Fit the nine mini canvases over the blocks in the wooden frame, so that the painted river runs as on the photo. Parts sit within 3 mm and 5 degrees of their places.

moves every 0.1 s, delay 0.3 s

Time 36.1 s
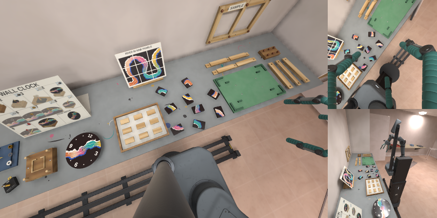C568 R610586279500590543599495511128e581534198 E570569

hold
R500498500
R500494500e500494500
R500488500e500487500
R500483500e500481500
R500478500e500479500
R500473500e501478501
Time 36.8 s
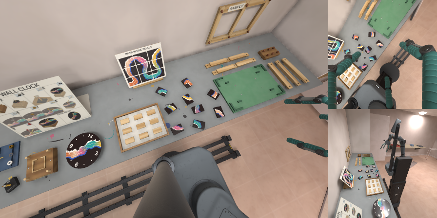C569 R609586279500590543599495511128e581534198 E570569

R500475500e501479501
R500479500e500480500
R500480500e500480500
R500479500e500480500
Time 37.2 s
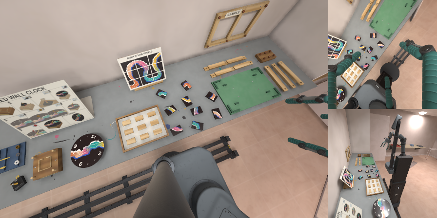C568 R610584279500590543599495511128e581533199 E570569

R500480500e500480500
R500481500e500480500
R500481500e500480500
R500480500e500480500
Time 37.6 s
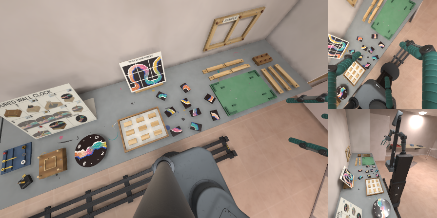C568 R609584279500591543599495511128e581533199 E570569

R500480500e500480500
R500481500e500480500
R500481500e500480500
R500481500e500480500
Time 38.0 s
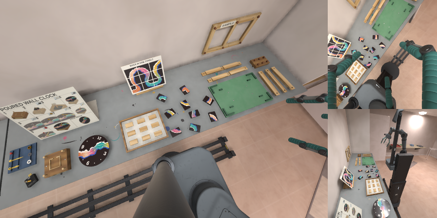C568 R609584279500591543599495511128e581533199 E570569

R500480500e500480500
R500480500e500480500
R500484500e499480499
R500490500e499483499
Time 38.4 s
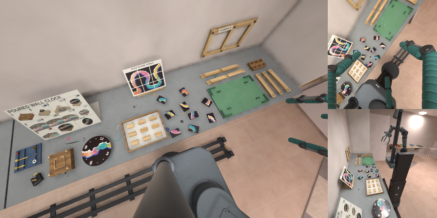C568 R609584279500591543599495511128e581533199 E570569

R500496500
hold
hold
hold
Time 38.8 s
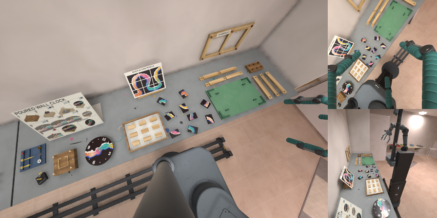C568 R610586279500591542599495511128e581534199 E570569

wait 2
B500500503
B499500509
B498500517
B497500524
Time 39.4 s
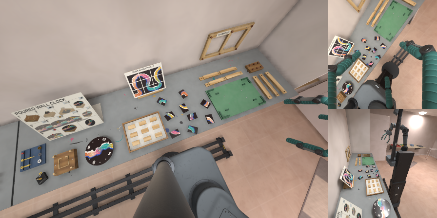C568 R610586279500590543599495511128e581534199 E570569

B496500530
B495500536
B494500543
B493501549
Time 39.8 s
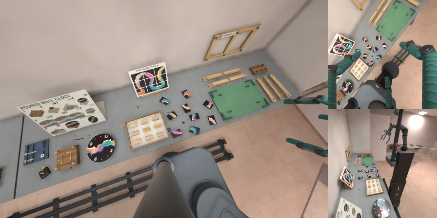C568 R610586279500591543599495511128e581534199 E570569

B492502554
B492501559
B491501564
B490503568
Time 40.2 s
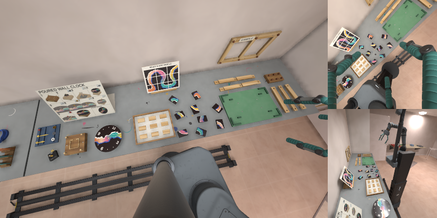C568 R609586279500591542599495511128e580534200 E570569

B489504572
B488504576
B488505579
B488507581
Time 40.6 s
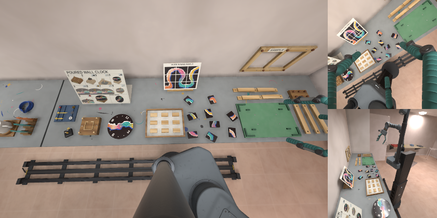C568 R609586279500591542599495511128e580534200 E570569

B488507583
B488508584
B488509585
B489510586
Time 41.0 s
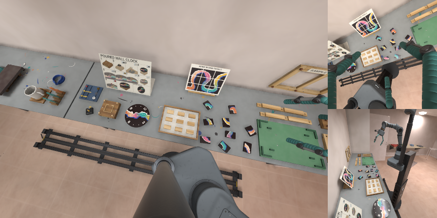C568 R609586279500591542599495511128e580534200 E570569

B490510585
B490510584
B491511582
B493512581
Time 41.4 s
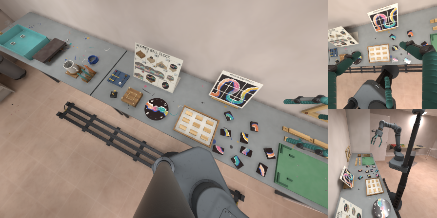C569 R610586279500591542599495511128e581533198 E570569

B494511579
B494510575
B495510571
B497510567
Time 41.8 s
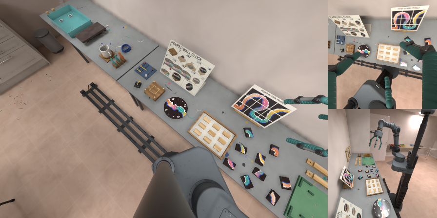C568 R610586279500591542599495511128e581534201 E570569

B498509562
B498508557
B498507553
B499506547
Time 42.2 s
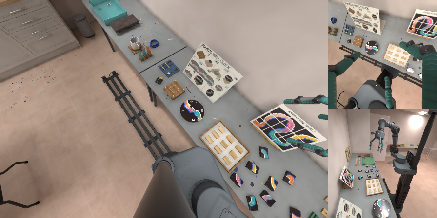C568 R610586279500591542599495511128e581534200 E570569

B500505541
B499505534
B499504528
B500503521
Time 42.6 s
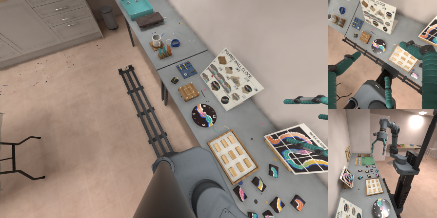C568 R610586279500591542599495511128e581533200 E570569

B500502515
B500501508
hold
hold
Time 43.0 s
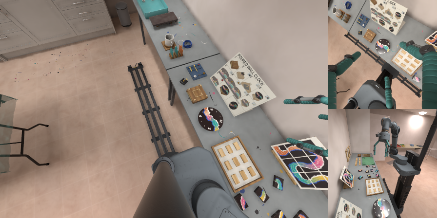C569 R610586279500591542599495511128e581533199 E570569

hold
hold
hold
E499500
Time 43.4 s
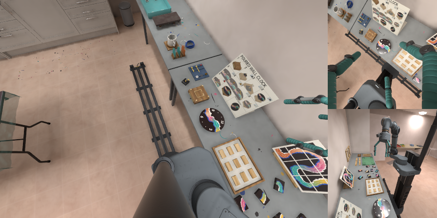C568 R610586279500591543599495511128e581534199 E570569

E488498
E467495
E439491
E411486
E384482
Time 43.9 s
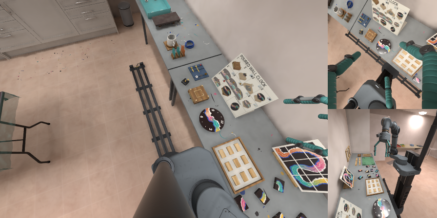C568 R609586282499590543599495513128e582534200 E568569

E362478
E344476
E333474
E329474
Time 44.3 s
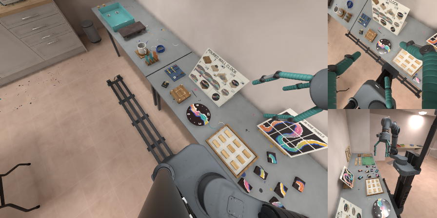C565 R585586318483590539587495550128e591534233 E546565

E331474
E339475
E354477
E375481
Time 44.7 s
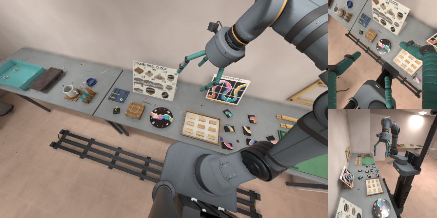C559 R513588352462590519533495594128e573535291 E505559

E400485
E429489
hold
hold
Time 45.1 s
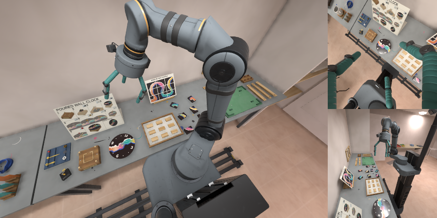C553 R444589336458590493472495596128e529537321 E470553

hold
hold
hold
hold
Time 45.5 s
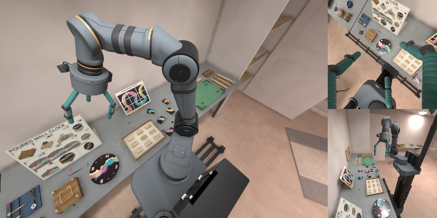C551 R427590323460590485455495589128e512537324 E459552

hold
R491505502499500502460
R480510505498500504460
R466517511496501506460
R457522516495502509460
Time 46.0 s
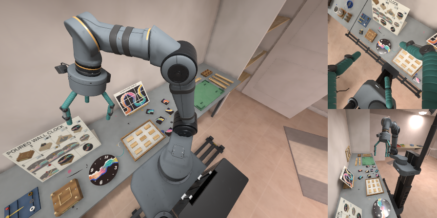C551 R425590323459590485455495589127e511537325 E459552

R455524523495504511460
R458524528496506511467
R462524533497509511500
R466525538498511510500
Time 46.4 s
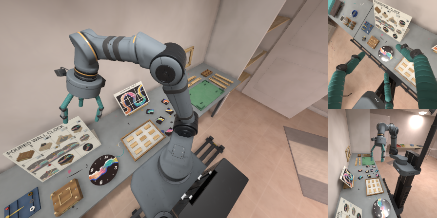C551 R406600331448583480459496591092e503540328 E459552

R472525542499512509500
R476526545500512509500
R482527548500513508500e492519513
R488528549501514506500e493521512
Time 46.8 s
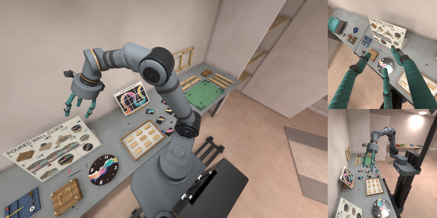C551 R394610344436576485471495596073e495546334 E459552

R494527549502515505500
R498528549502515504500
R503529549503515502500
R506529550503514501500
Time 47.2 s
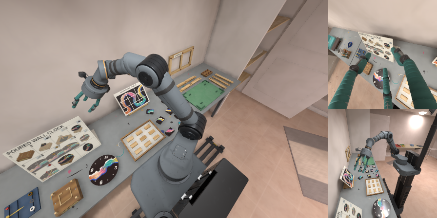C551 R388623368428569501494492599073e491554340 E459552

R511530548503514500500
R516531547504515500500
R520530545504515499500
R523530543504514498500
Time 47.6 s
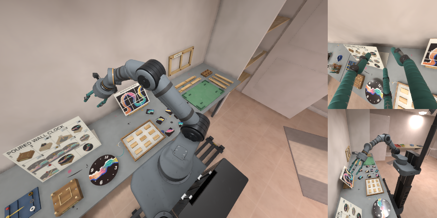C551 R391634386429568516511489599073e490561345 E459552

R526531542504514497500
R529532540503514496500
R531530537503513495500
R534530534503513495500
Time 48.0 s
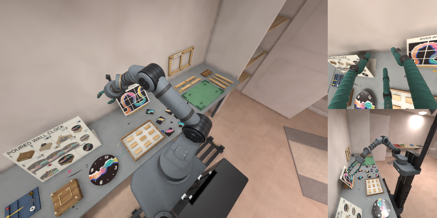C551 R400648405436569534531483594073e489568350 E459552

R537530531503513494500
R540530530503513493500
R541529527503512493500
R542529524503512492500
